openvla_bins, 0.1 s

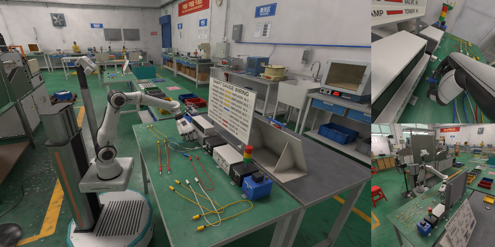R 56 133 1390, 28 83 49, 39 37 -85, 0, tips 25 52 154, 26 82 156, 9 64 89, -14 62 79, -31 59 72. Base. Camera 1554, 0 -91 -42

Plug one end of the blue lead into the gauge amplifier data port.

130 127 129 128 128 128 0 128 128 128 128 128 128 128 128 128 128 128 128 128 128 128 128 128 128
